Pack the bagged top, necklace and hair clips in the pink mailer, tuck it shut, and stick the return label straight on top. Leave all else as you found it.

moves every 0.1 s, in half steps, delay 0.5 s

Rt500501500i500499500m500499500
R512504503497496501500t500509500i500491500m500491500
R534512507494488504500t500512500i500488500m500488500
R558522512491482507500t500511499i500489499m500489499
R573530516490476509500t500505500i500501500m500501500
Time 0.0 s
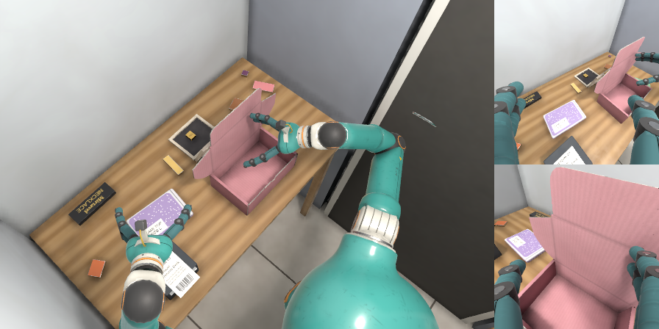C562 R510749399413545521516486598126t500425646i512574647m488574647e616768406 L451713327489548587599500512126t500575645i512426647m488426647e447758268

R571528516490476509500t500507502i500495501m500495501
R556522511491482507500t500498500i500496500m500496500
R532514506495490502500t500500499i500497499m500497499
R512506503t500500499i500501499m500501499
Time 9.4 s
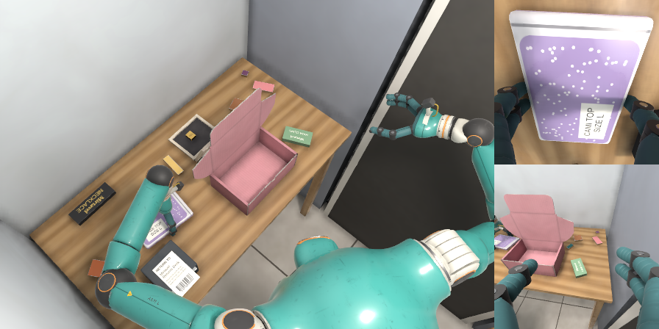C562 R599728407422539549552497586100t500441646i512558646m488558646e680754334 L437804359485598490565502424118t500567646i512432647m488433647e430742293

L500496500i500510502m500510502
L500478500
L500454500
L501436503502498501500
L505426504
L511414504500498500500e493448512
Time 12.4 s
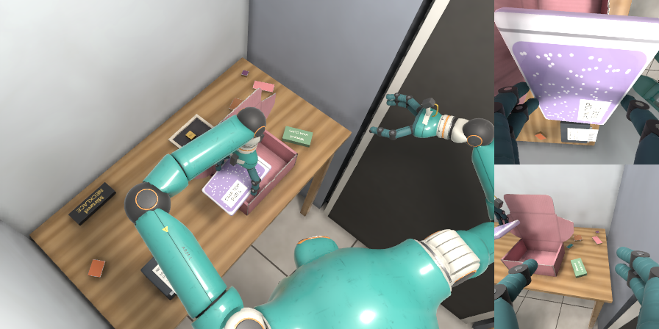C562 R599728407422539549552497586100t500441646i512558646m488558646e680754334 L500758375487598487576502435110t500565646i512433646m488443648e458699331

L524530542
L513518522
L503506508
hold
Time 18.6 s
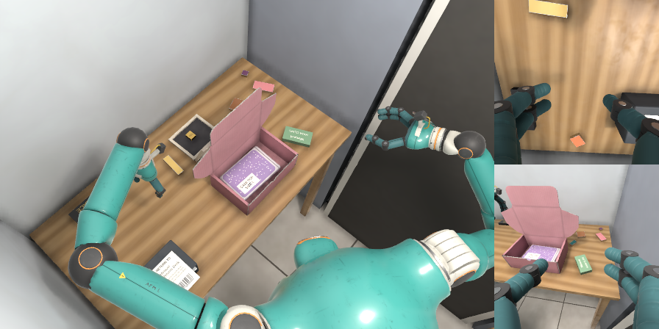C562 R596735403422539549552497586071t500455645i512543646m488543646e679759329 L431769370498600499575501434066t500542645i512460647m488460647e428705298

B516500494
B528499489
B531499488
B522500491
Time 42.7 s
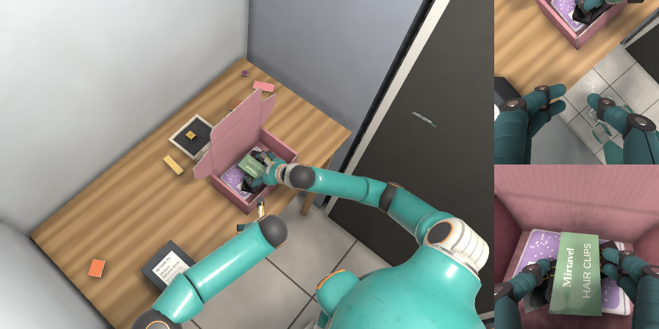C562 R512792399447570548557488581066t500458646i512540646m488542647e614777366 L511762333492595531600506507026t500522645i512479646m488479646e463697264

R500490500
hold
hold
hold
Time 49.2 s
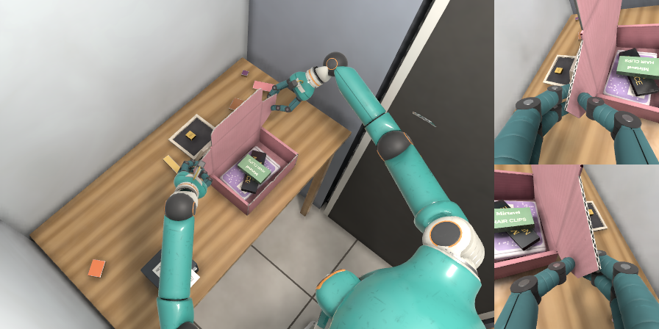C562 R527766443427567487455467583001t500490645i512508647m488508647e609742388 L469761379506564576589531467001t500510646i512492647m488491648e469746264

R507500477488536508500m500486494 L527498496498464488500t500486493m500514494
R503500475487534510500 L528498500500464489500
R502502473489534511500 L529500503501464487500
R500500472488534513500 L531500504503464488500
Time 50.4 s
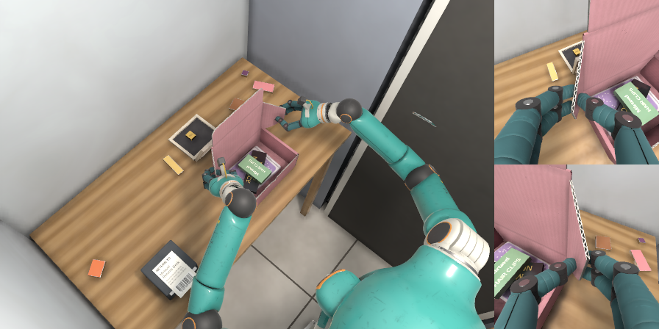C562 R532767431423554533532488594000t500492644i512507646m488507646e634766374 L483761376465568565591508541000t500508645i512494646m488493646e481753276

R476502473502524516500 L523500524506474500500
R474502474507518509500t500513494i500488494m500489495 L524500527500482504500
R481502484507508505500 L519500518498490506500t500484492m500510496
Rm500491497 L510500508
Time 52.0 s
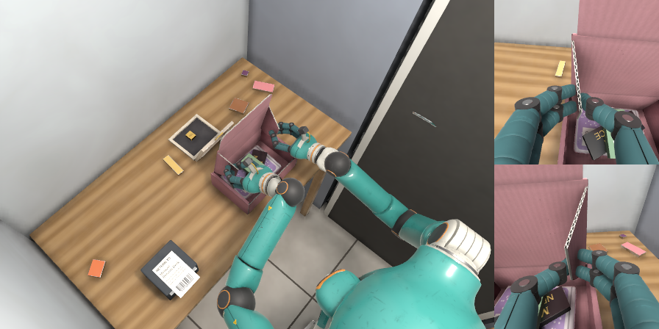C562 R529771419428523565567500574000t500491645i512508647m488505645e629790346 L495765380436552557566499575000t500508645i512492647m488494646e500760286

L506510500
hold
hold
R500504506i500486494m500494498 L499504497
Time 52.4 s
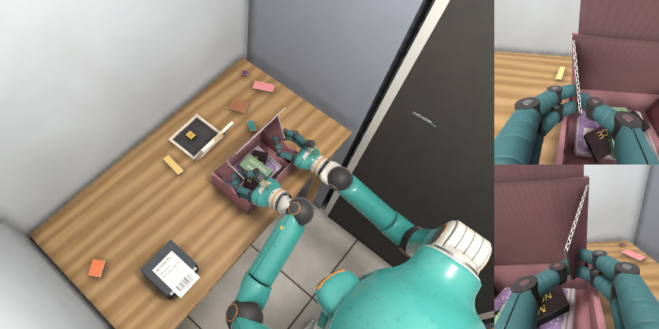C562 R532775417426508567567500574000t500491645i512509646m488505645e632794336 L499770377431538562566498575000t500508645i512493646m488494646e505770279

R507504514 L494504493e504514489
R511504515 L492504493e510518487
R509504514 L492506493t500487494i500509496m500506497e509514488
R504502510 Lt500496498i500503499m500503499e505508493
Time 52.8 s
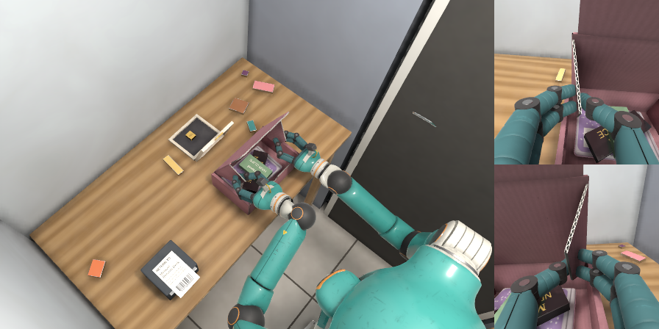C562 R532776416426506567567500574000t500491645i512508646m488505645e632794335 L499770376431536562566499575000t500508645i512492646m488494646e505771279

Rt500514493m500492497 Lt500501500i500499500m500500499
R499502502 Lt500502500i500497500m500499500
L497502501t500503500i500496500m500497500
Lt500504500i500495500m500497500
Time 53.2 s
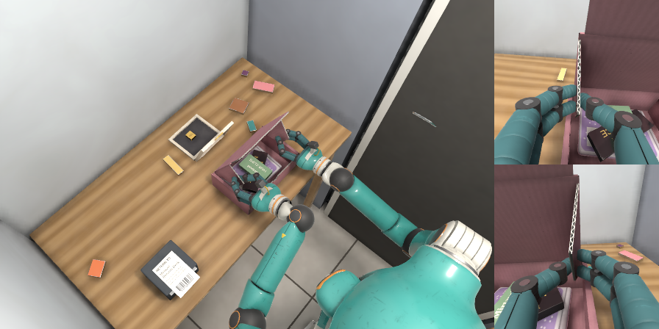C562 R534776419426506567567500574000t500491645i512507646m488506646e635793337 L498771375431537562567499575000t500508645i512494646m488493646e506774277

Lt500507500i500492500m500491500
Lt500506500m500491500
hold
Lt500502500m500498500
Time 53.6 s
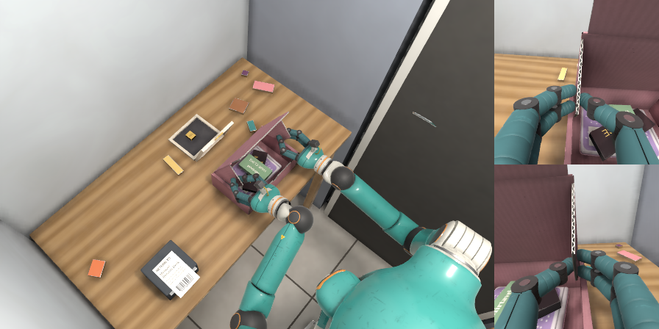C562 R535776420426506567567500574000t500492645i512507646m488506646e635793337 L498771374431537562567499574003t500511645i512491646m488491646e506774276

L501500498t500504500i500495500m500497500
L510494485t500512500i500487500m500489500e514512493
L521486470t500512500e527524485
L539476457e532524485
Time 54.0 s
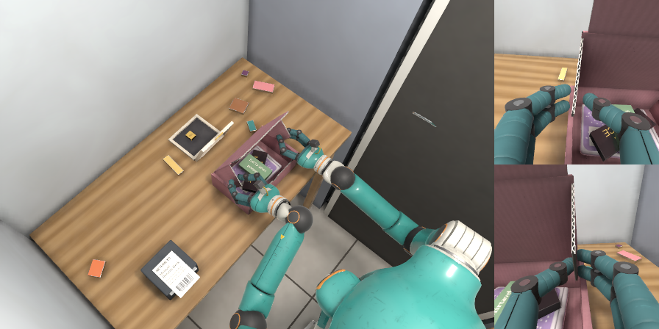C562 R535776420426506567567500574000t500492645i512507646m488506646e635793338 L498771374431537562567500574018t500518646i512484646m488482646e506774276

L551470454499500502500e544526487
L549462470494506510500e534512501
L542456491486514520500
L534452507482518523500
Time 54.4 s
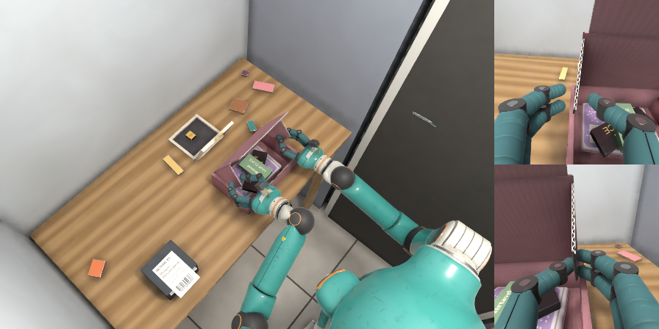C562 R535776420426506567567500574000t500492645i512507646m488506646e635793338 L500769371431537562567500574037t500527646i512474646m488474647e509777274

L529452514481520525500
L526450517481520525500
L525448519481520525500e483460536
L524446520481522525500e481456536
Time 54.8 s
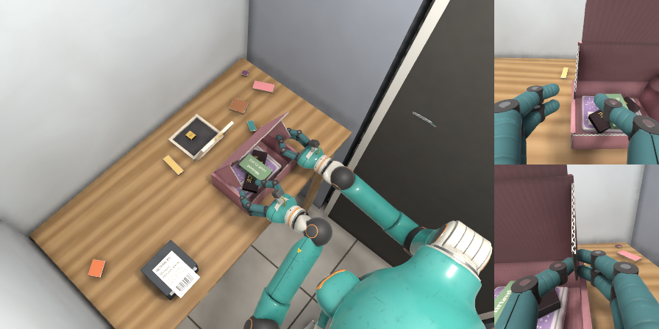C562 R535776420426506567567500574000t500492645i512507646m488507646e635793338 L510761365432535564571509570043t500531646i512470646m488470647e515779275

L522446522481522525500e484456535
L517446522480520522500e487454533
L516446524480522522500e489450534
L515444527480522522500e487450532
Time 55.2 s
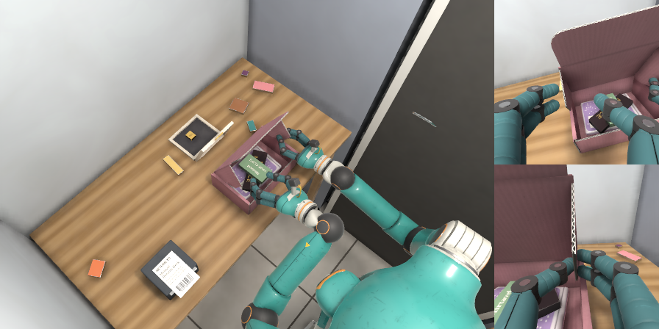C562 R535776420426506567567500574000t500492645i512507646m488507646e635793337 L516750368436532570577532556044t500531646i512470646m488470647e513772282

L512448529482522523500e486450529
L509452532483524521500
L503456536483524521500
L499462540481524520500
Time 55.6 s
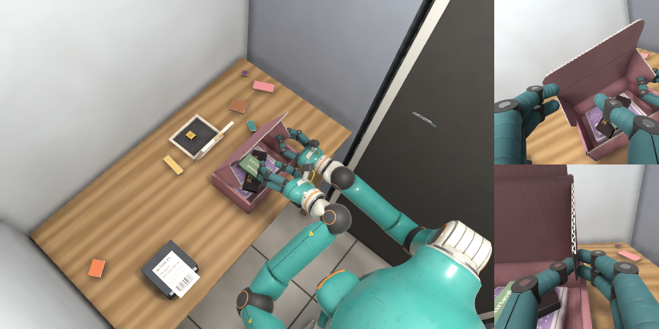C562 R535776420426506567567500574000t500492645i512507646m488507646e635793337 L521738374442532575577552537044t500531646i512470646m488470647e510761290

L496468543481524520500
L492478548483524521500
L486486551483526521500
L480492555483526521500
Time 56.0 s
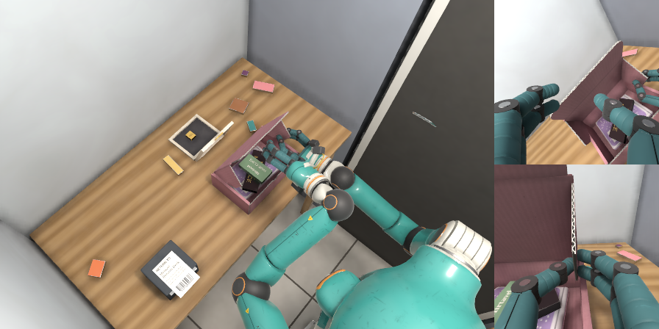C562 R535776420426506567567500574000t500492645i512507646m488507646e635793337 L523727381450534580571569515044t500531646i512470646m488470647e507750295

L475498557486526520500e476462501
L469508561486526520500
L467514562486526520500
L471516551488522514500
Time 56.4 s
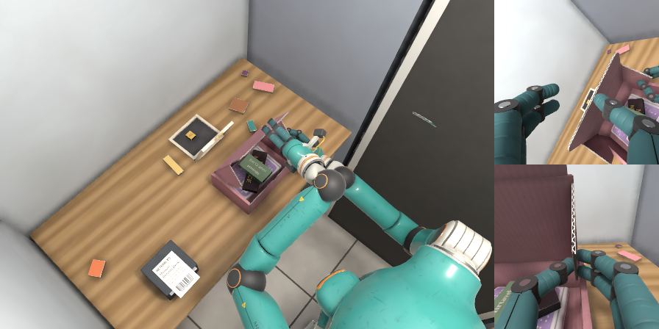C562 R535776420426506567567500574000t500492645i512507646m488507646e635793337 L521722391459538583560580492044t500531646i512470646m488470647e503741298

L476512538492516510500
L486506520495508507500
L495504507
hold
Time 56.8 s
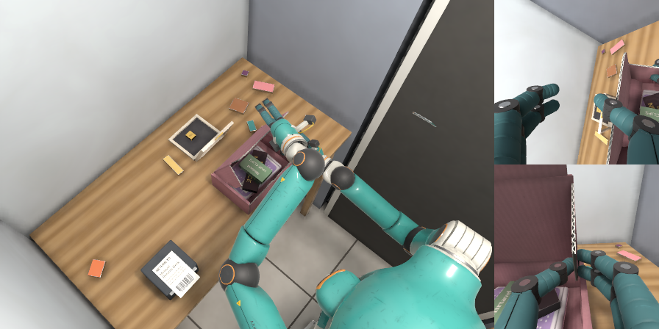C562 R535776420426506567567500574000t500492645i512507646m488507646e635793337 L515723404469543585544586473044t500531646i512470646m488470647e500733299

hold
hold
hold
L507508492
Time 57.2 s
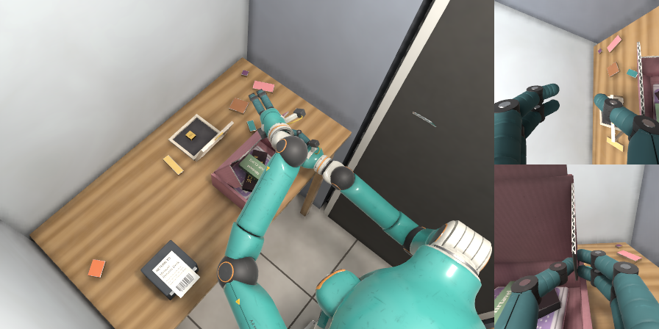C562 R535776420426506567567500574000t500492645i512507646m488507646e635793337 L512724410473545585537586466044t500531646i512470646m488470647e499730299

L517518483501498498500
L524524477499498497500
L529526475498498495500
L527534476494500493500
L523540479494500493500t500502500
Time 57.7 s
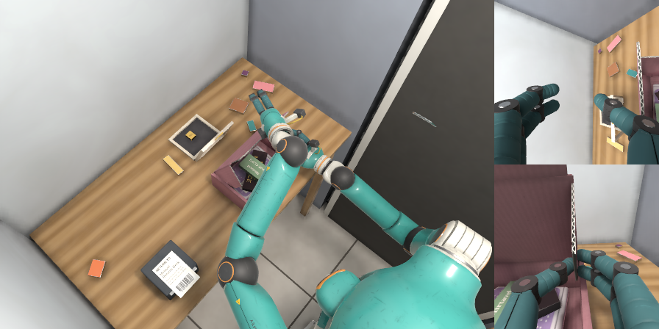C562 R535776420426506567567500574000t500492645i512507646m488507646e635793337 L512725409473545585537586466044t500531646i512470646m488470647e499731299

L517548485492500493500e500522494
L512554492491500490500e500520494
L503556497488500487500t500504500
L497554503486500486500t500504501
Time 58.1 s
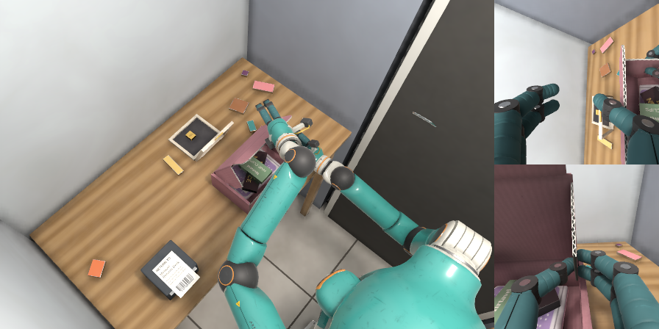C562 R535777420426507567567500574000t500492645i512507646m488507647e635793337 L518731404474548584540584465042t500529645i512470646m488470647e500736298

L487552510483500483500t500504501
L481552514480500479500
L478550517480498479500t500507501
L478546517482498480500
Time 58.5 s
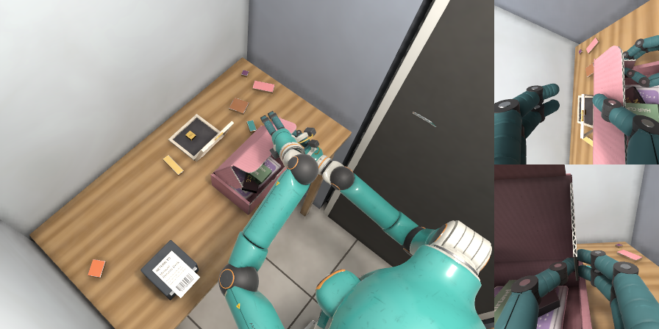C562 R534777420426507567567500574000t500492645i512507646m488507647e635793338 L521741401479555581547578459042t500530645i512470646m488470647e500741297

L481540516485500483500t500507502
L481534514487500488500t500506502
L488522508487500488500
L495510502486500486500
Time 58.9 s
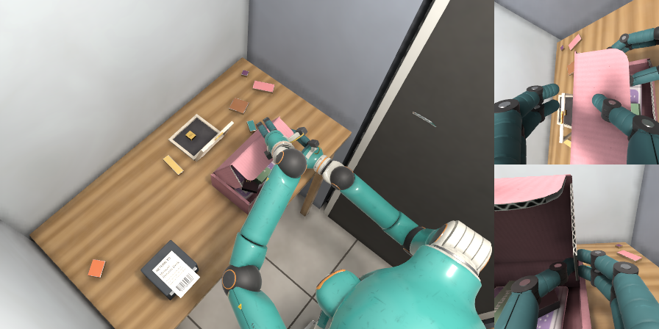C562 R535776420426507567567500574000t500492645i512507646m488507647e635793338 L519751403487568572558564450041t500528645i512470646m488470647e502741298

L497506501482500480500t500499500
L500508500479500477500
L503508499482500480500t500498499
L503506499486500486500t500498499
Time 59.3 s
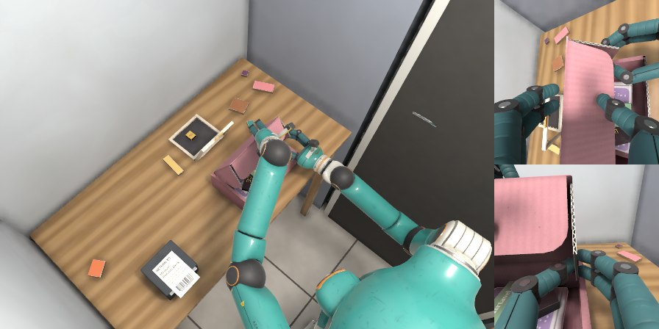C562 R534776420426506567567500574000t500492645i512507646m488507647e635793338 L516757406496576565564552443048t500535646i512470646m488470647e504738300

L500504500492500493500t500498500
L500502500t500499500m500501500
Lt500494499i500504500m500505499
hold
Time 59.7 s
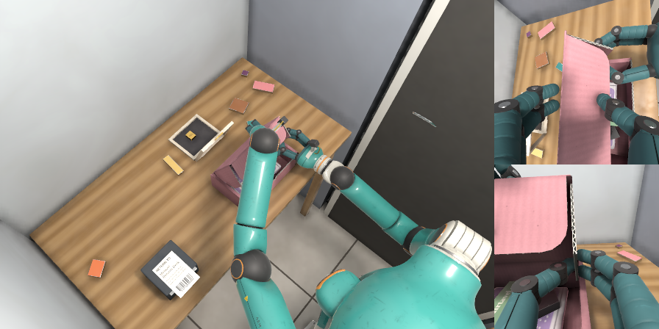C562 R534776420426506567567500574000t500492645i512507646m488507647e635793338 L517759405509584554571533438047t500534646i512470646m488470647e508731303

Rt500511495i500491496m500493497 Lm500506499
Rt500504498i500497499m500497499
Rt500499500i500501500m500501500
Rt500498500i500502500m500502500
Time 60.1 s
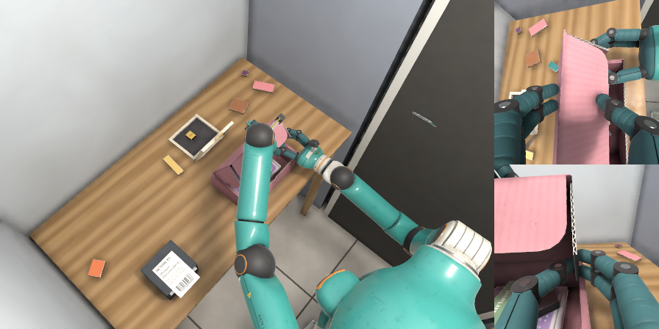C562 R535776420426507567567500574000t500492645i512507646m488507647e635793338 L517759405512585551572528437046t500533646i512471646m488469647e509729304

Rt500497500i500503500m500503500
Rt500496500i500504500m500504500
Rt500493501i500508500m500509500
Rm500509500
Rt500496500m500506499 Li500503499
Rm500501500
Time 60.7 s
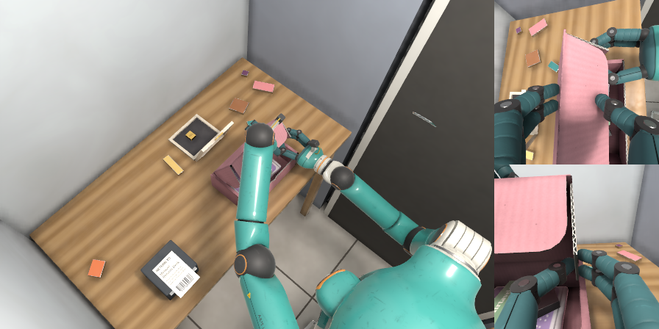C562 R535776420426506567567500574002t500490645i512509647m488509647e635793337 L517759405512585551572528437045t500532645i512471647m488470646e509729304

R503500499t500498500 Lt500496499m500505499
R516498491t500499500
R536498480 L500502500502500501500
R553498463 L504508495504500506500t500495499
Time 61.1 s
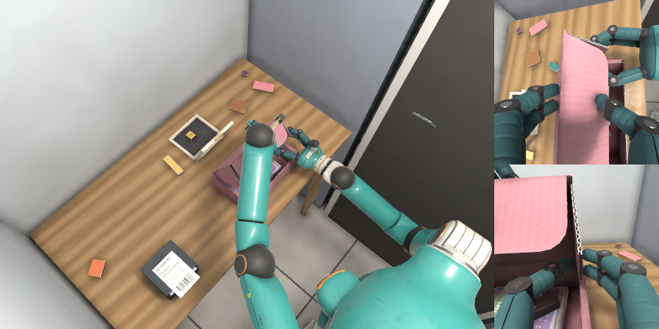C562 R535776420426506567567500574016t500483646i512516647m488518647e635793337 L517759405512585551572528437044t500532645i512471647m488470646e509729304

R562496452e570492459 L511514489509500510500
R572496455e580484461 L517522483515498517500
R579496465e582476462 L521528480518498520500t500495499i500504499m500506499
R574498482e574472471 L522532478520500521500
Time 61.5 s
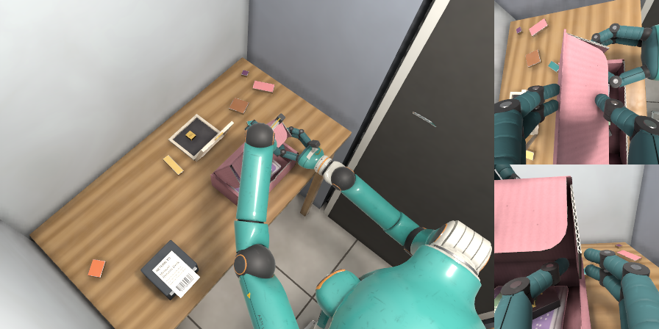C562 R537776418426506567567500574019t500482645i512517647m488518647e639793335 L517759405512585551572528437044t500532645i512472646m488470646e509729303

R558498495e556474484 L521532480520500521500
R530500501e531484493 L517528485515500517500t500497500i500503500m500504500
R508500501e509494499 L510520491511500511500t500498500
L504510495506500507500i500502500
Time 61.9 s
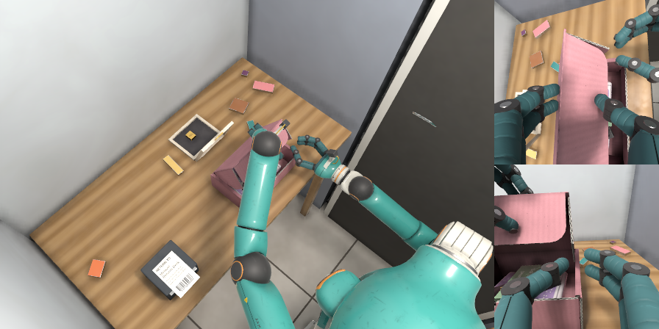C562 R552775409426507567567500574019t500482645i512518647m488518647e656790326 L520762403503581558569540440043t500531645i512472646m488470646e506741299

R500504500 Lt500499500i500501499m500503499
L500502500
Lt500500501i500501500m500502500
L500504500m500504499
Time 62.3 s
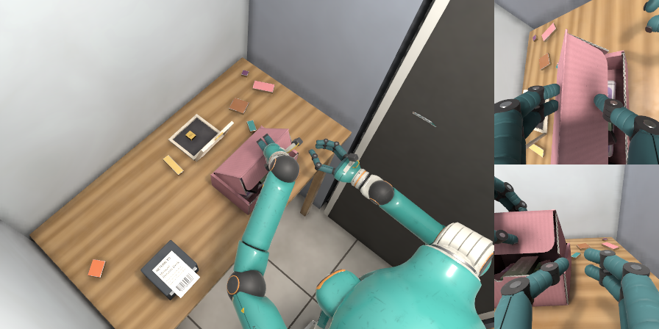C562 R562774407426506567567499574019t500482645i512518647m488518647e663786324 L523767399493573568562557446043t500531645i512472646m488470647e504750294

L503512497506500507500t500498500i500503500m500505499
L507524492514500514500i500502499m500504499
L510534491520498521500t500499500i500501500m500502500e495538474
L513542488521498523500
L513536490513500516500m500501500
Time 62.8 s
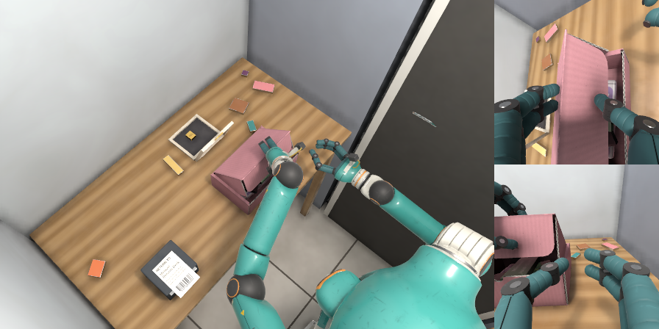C562 R562775407426506567567499574019t500482645i512518647m488518647e663786324 L524768399491572569561559446044t500531646i512471646m488469647e504751294

L510524491501500503500t500501500i500499500m500499500
L507512492490500487500t500502500i500498500m500498500
L507504492480500475500t500502500i500498500
L507500494475500471500
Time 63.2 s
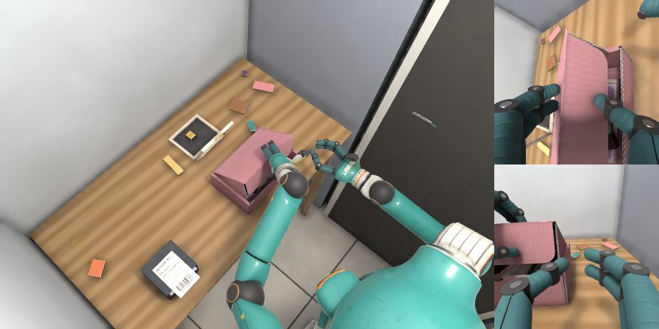C562 R562775407426506567567499574019t500482645i512518647m488518647e663786324 L526773397483563576553571453043t500531646i512472646m488470646e504759289

L507504494474500473500
L507514494478500478500m500504499
L506526496485500483500m500505499
L503534497m500506499
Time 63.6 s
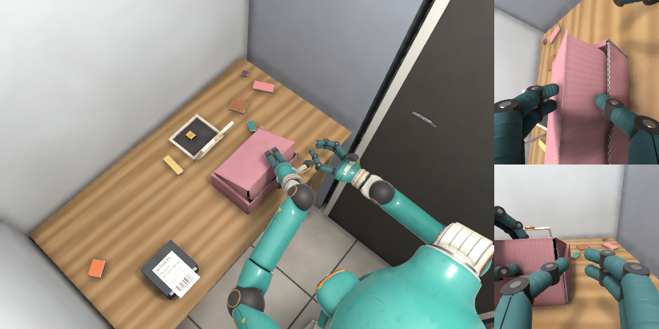C562 R562775407426506567567499574019t500482645i512518647m488518647e663786324 L528778395484565575555569452049t500533646i512469647m488466647e505760289

L503534497m500506499
L503532499
L503530499502500501500m500506500
L503520499m500506500
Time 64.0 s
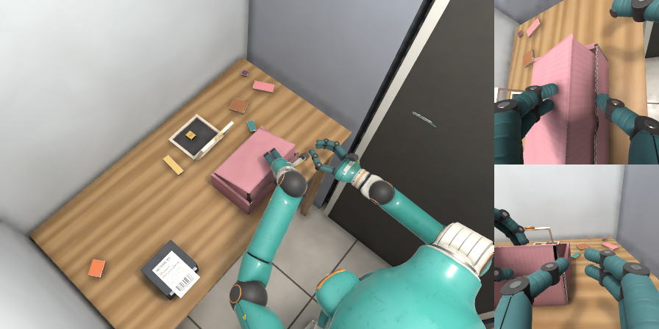C562 R562775407426506567567499574019t500482645i512518647m488518647e663786324 L530780393497578563566548442051t500534646i512469647m488464647e507757291

hold
hold
R479494494501494492500t500498500i500502500m500501500 L503478497m500507500e491488505
R457486485503490482500 L506452490t500495500i500504500
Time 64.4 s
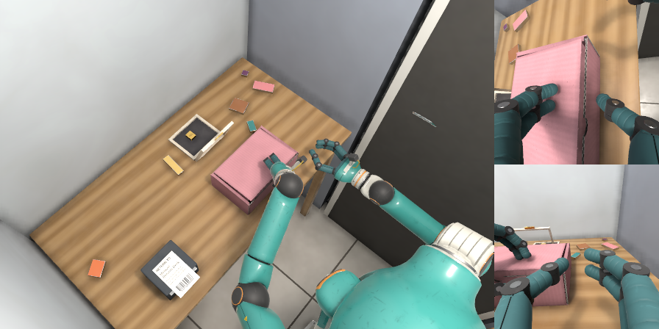C562 R562775407426506567567499574019t500482645i512518647m488518647e663786324 L530787393499579562567547442050t500534646i512469647m488466646e508761289

R437476475504486474500i500501500 L498432482500502500500i500505500m500505500
R423474465504484469500 L484428470498504499500t500494500i500505500m500505500
R418474458504480467500 L462426459498506499500t500494500i500505500m500505500
R417480454506480468500 L446428451496508499500t500494500i500505500m500505500
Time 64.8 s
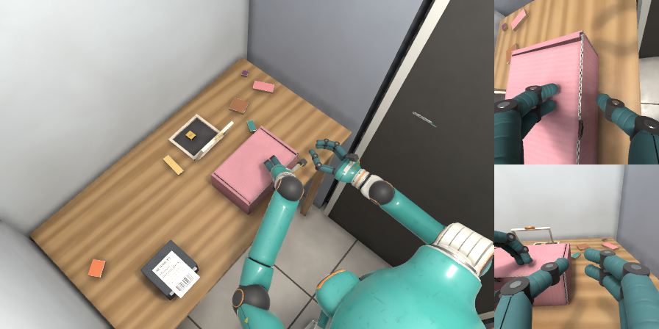C562 R561775407426507566567499575019t500482645i512518647m488518647e663786326 L531788392499578562567547442049t500534646i512469647m488466646e507760289

R418482448506480468500 L437428447498512499500t500494500i500505500m500505500
R419484440506480470500 L436428449499514502500t500494500i500505500m500505500
R421486434506478470500e411480572 L436430449499516504500t500494500i500505500m500505500
R425488429507478471500e403476565 L436428451500518506500t500494500i500505500m500505500e441466474
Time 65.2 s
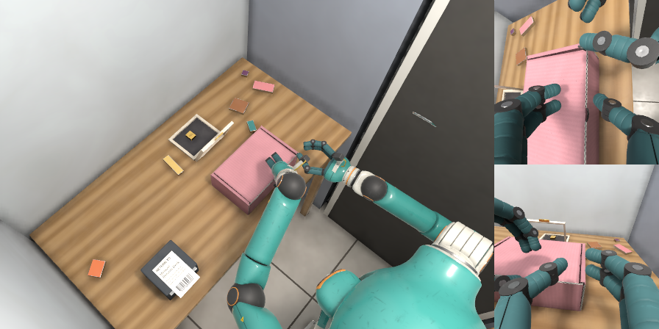C562 R547770401421520558556484581022t500480645i512519647m488518647e656783343 L529773387500579562565547440037t500528646i512473647m488474646e501757289

R429490424509478471500e398478550 L433428452503520510500t500494500i500505500m500505500e441462470
R430492416509478471500e392480534 L431428451504522510500t500494500i500505500m500505500
R435494414511478472500e390478523 L431432451506524513500t500494500i500505500m500505500
R440494412512480475500e389478514 L431432453506526517500t500494500i500505500m500505500
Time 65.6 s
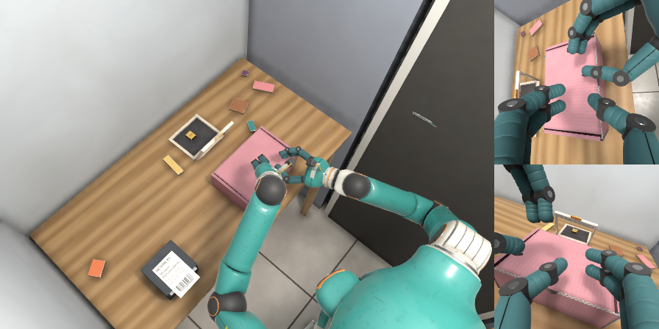C562 R528767388420537547537469587022t500480645i512519647m488519647e638780359 L516757376505579561559546434024t500521646i512479647m488480646e489752284

R445496407514480475500e389476503 L430432455505528519500t500494500i500505500m500505500
R447496406517480474500e389474492 L430432455507528520500t500495500i500505500m500505500
R450498405519480475500e391470482 L428432454509526521500i500505500m500505500
R451504403520480476500e394470475 L430438455509524521500i500505500m500505500e454450447
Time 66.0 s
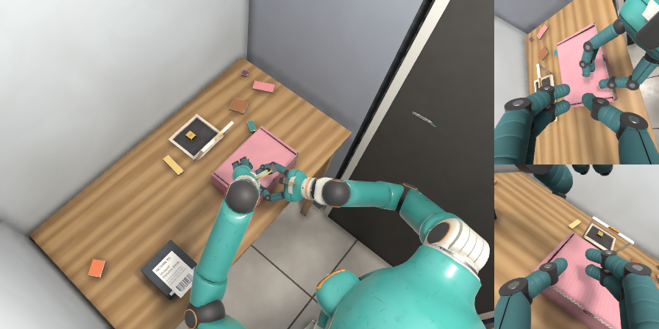C562 R513765371422551537515457589022t500480645i512519647m488519647e615775368 L501741365510578562545552427011t500513646i512485647m488486646e477744277

R452508403522480477500e397468466 L443448464508520518500t500497498i500502499m500501499e461452452
R452512405522482478500e406468456 L461460474507514516500t500492497i500505498m500505498
R451520407523484479500e411468447 L479478487t500487494i500509496m500509496
R450530409525486480500e419470440 L493494497501502503500t500488494i500509496m500509496
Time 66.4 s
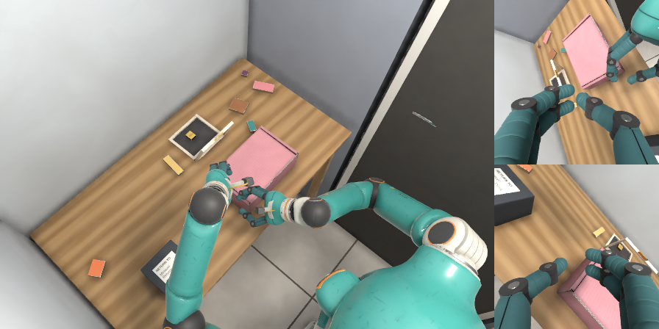C562 R501764350428561533492446584022t500480645i512519647m488519647e590770366 L486725355511576564521561423000t500507646i512491647m488492647e467735268

R451540414527488481500 Lt500496498i500503499m500503499
R448546419526490483500 Lt500500499i500500499m500501500
R449556424523492485500 Lt500500499i500501500
R451560433522494489500 Lt500499500i500501500
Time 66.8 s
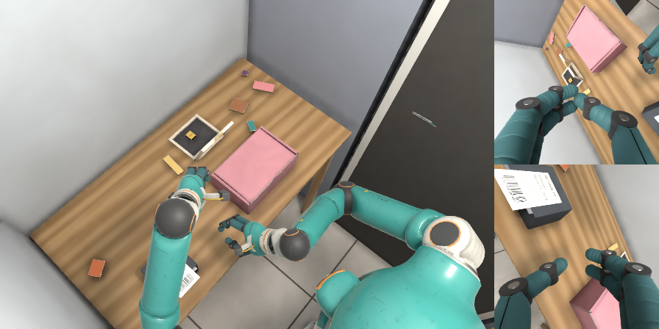C562 R490766329434567534471436571022t500480645i512519647m488519647e569762357 L475715347510574567502567426000t500503645i512494646m488495646e461728261

R459554447518496492500e469488438
R469542464511496494500 Lm500501499
R485522483505498498500 Lt500498499
R496508494
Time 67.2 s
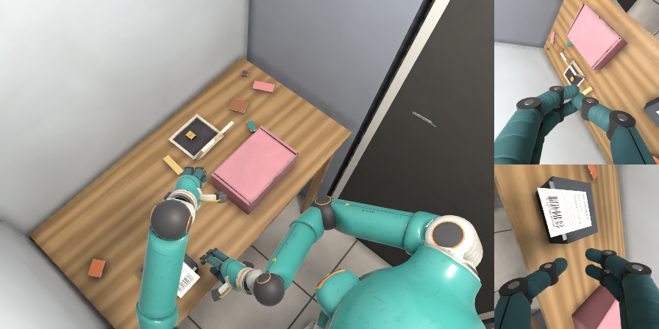C562 R479775310441569543456428554022t500480645i512519647m488519647e555758340 L475715347510574567502567426000t500503644i512495646m488495646e461728261

R500502500
hold
R499500502
R491500507498500499500
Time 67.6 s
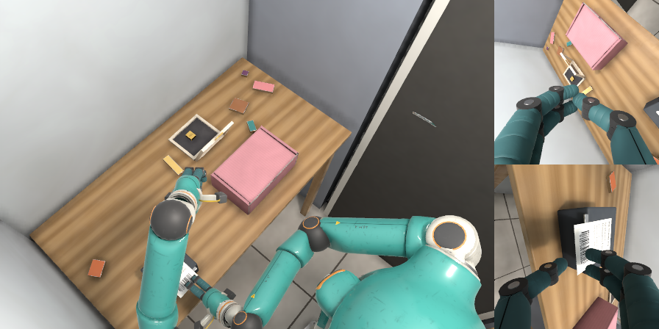C562 R471786300444567549450425544022t500480645i512519647m488519647e550756329 L475715347510574567502567426000t500504645i512494646m488495646e461728261

R480502513496500499500
R476502516
R481502516t500504500i500496500m500495500
R489500511t500505500i500495500m500494500
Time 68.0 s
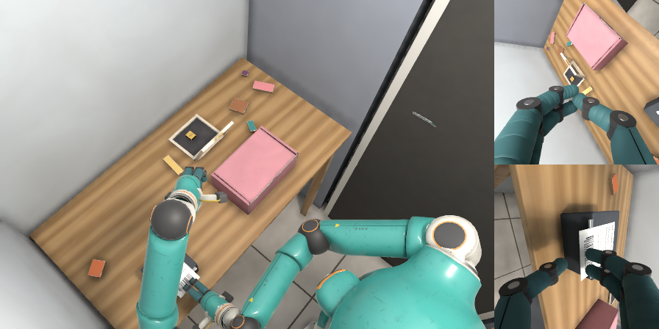C562 R471786300444566549450425543022t500480645i512519647m488519647e550756329 L475715348510574567502567426000t500503645i512494646m488494646e461728261

R497498503t500505500i500495500m500494500
R500494500t500505500i500495500m500494500
R500494500t500505500i500495500m500494500
R500494500t500505500i500495500m500494500
